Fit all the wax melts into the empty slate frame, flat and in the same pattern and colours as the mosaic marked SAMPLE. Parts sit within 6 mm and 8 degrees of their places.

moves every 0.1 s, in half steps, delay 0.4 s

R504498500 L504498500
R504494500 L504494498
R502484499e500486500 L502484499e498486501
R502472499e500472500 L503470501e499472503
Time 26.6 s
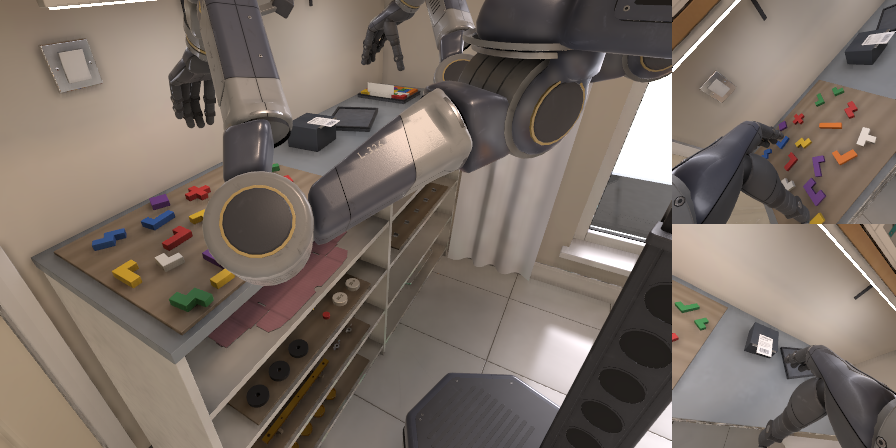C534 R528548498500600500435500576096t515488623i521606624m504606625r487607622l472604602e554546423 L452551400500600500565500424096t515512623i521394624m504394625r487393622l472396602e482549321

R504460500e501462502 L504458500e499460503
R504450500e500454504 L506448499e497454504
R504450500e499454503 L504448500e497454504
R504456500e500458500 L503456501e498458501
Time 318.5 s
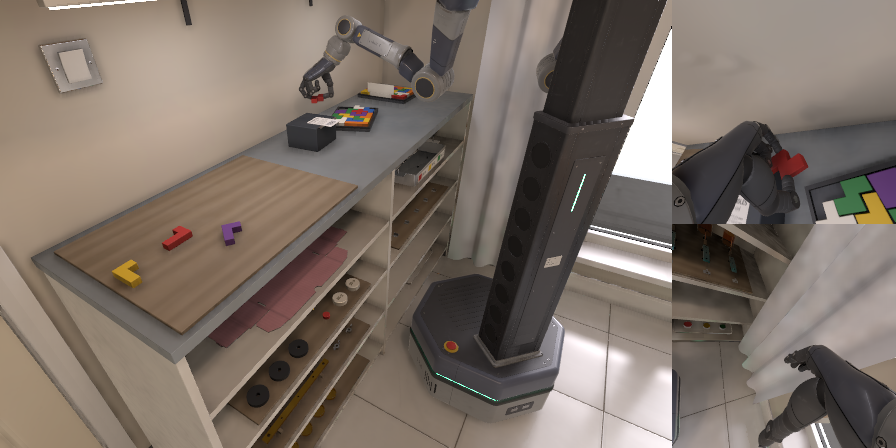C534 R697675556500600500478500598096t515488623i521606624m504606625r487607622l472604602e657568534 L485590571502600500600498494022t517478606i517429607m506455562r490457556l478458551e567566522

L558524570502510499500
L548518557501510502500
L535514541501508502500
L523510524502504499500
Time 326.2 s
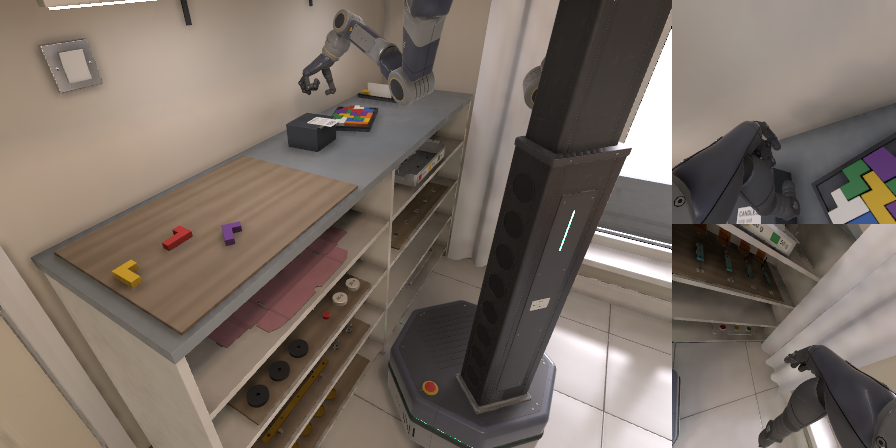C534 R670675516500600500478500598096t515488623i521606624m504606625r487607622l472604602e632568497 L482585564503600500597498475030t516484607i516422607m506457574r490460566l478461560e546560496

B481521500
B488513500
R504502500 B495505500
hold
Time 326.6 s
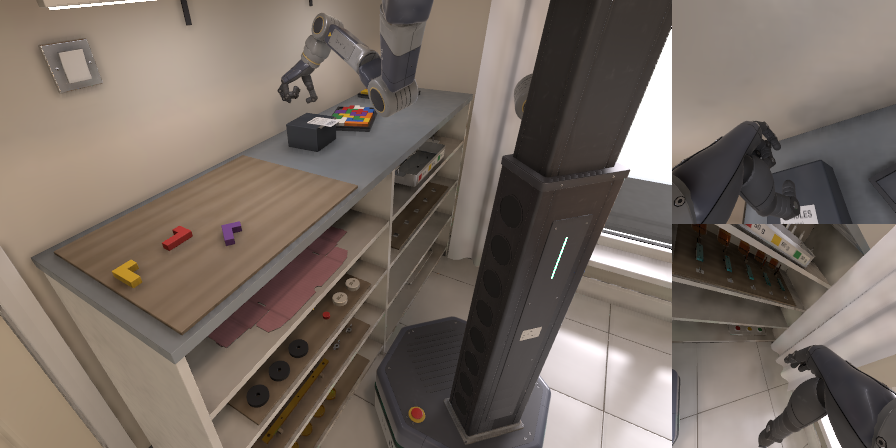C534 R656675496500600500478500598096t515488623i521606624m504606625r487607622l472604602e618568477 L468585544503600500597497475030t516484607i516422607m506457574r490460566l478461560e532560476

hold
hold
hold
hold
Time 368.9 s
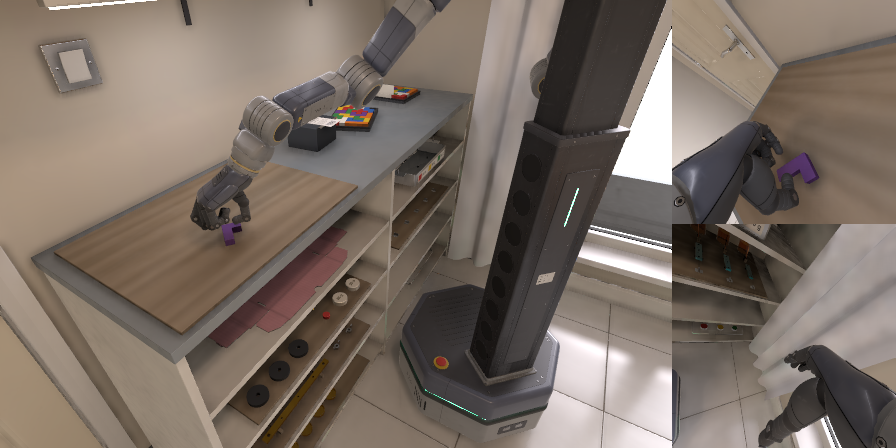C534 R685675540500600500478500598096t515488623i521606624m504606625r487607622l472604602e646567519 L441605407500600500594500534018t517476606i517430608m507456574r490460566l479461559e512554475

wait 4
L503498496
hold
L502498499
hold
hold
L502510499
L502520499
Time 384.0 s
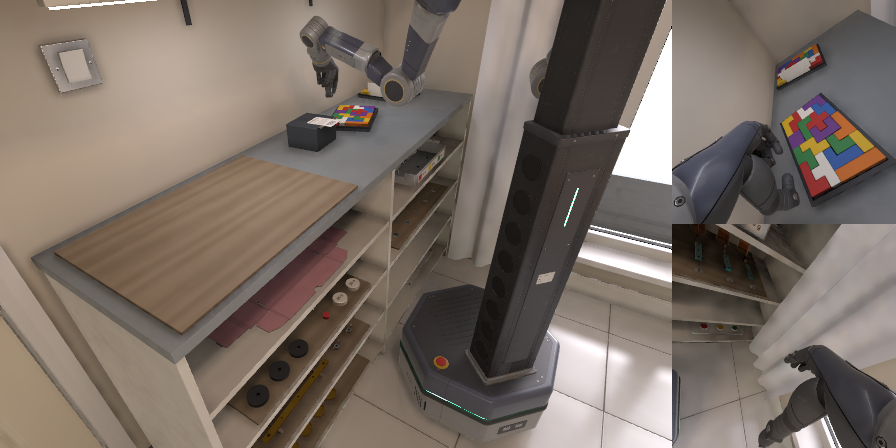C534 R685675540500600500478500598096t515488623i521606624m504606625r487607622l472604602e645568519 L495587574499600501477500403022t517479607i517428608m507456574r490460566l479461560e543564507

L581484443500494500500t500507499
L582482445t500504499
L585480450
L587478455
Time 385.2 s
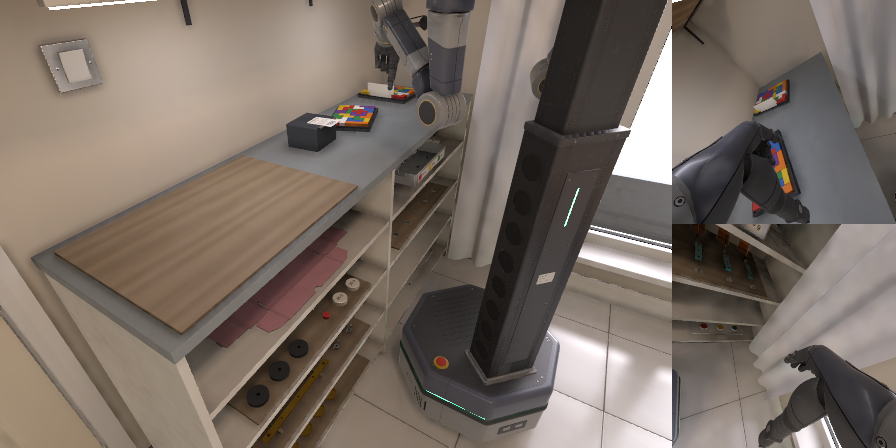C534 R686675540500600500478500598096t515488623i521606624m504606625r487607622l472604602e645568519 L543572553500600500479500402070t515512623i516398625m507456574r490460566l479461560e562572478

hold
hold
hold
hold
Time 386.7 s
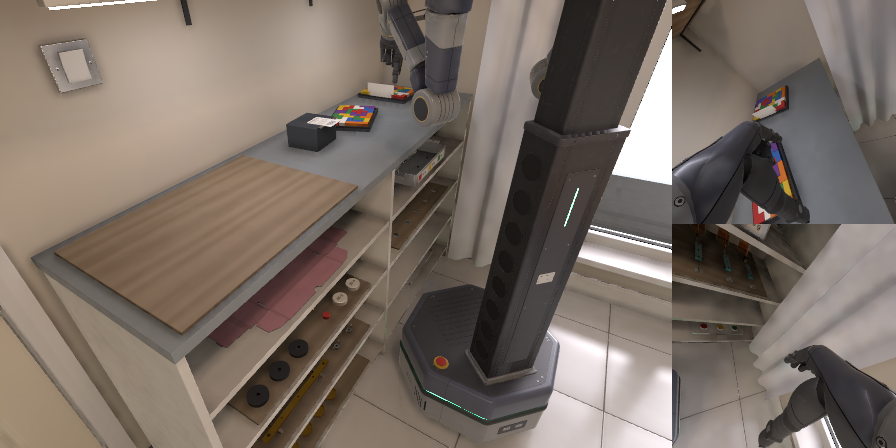C534 R686675540500600500478500598096t515488623i521606624m504606625r487607622l472604602e645568519 L546569557499600500477500403070t515512623i516398625m507456574r490460566l479461560e560572484

hold
hold
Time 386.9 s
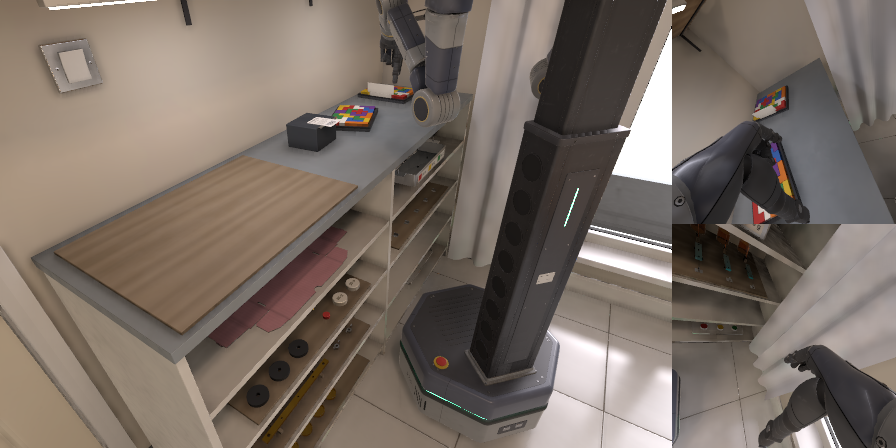C534 R685675540500600500478500598096t515488623i521606624m504606625r487607622l472604602e645568519 L546569557499600500477500403070t515512623i516397625m507456574r490460566l479461560e560572484

hold
hold
hold
hold
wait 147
done
